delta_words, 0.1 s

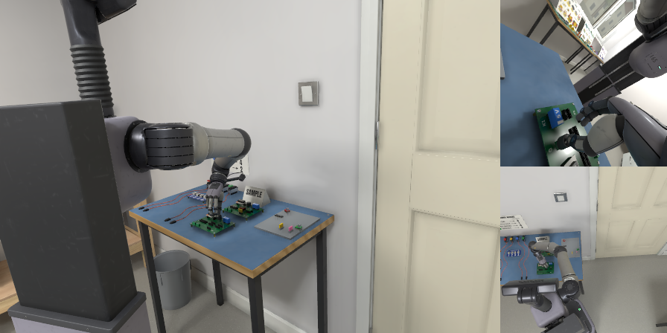R -155 443 1051, -5 98 -17, -27 -17 -95, 24, tips 13 21 104, 20 58 105, 5 58 106, -9 34 55. Base. Camera 495, -2 25 97, 100 7 0

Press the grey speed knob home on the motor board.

R down 11 near 1 tipaway 0 open 1t500500500i500500500m500500500r500500499 B500500500
